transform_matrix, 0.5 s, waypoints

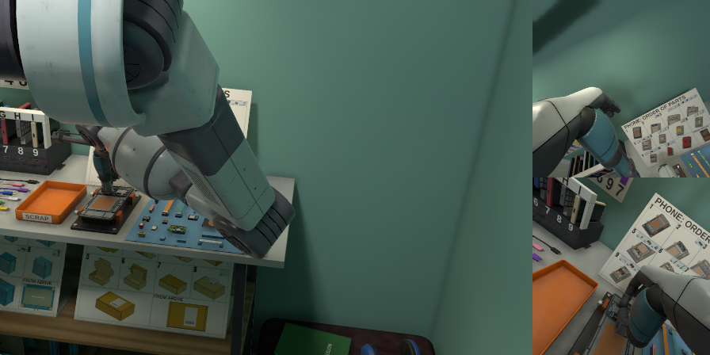R 667 -3 41, 4 0 -100, 100 0 4, 0, tips 24 48 133, 28 70 135, 9 54 87. L 726 -4 509, 0 0 -100, -100 0 0, 119, tips 22 14 152, 30 -130 154, 6 -130 154. Camera -634 -375 707, 91 -1 -42, 2 -100 7
right matrix: 0.003 0.999 0.042 0.667 1.000 -0.003 0.000 -0.003 0.000 0.042 -0.999 0.041; gripper: 0.000; thumb: 0.024 0.048 0.133; index: 0.028 0.070 0.135; middle: 0.009 0.054 0.087
left matrix: -0.002 -1.000 -0.004 0.726 -1.000 0.002 -0.004 -0.004 0.004 0.004 -1.000 0.509; gripper: 0.119; thumb: 0.022 0.014 0.152; index: 0.030 -0.130 0.154; middle: 0.006 -0.130 0.154

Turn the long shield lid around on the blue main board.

right matrix: -0.017 0.999 0.033 0.666 1.000 0.017 -0.002 -0.002 -0.003 0.033 -0.999 0.042; gripper: 0.001; thumb: 0.024 0.043 0.133; index: 0.027 0.074 0.135; middle: 0.009 0.054 0.093
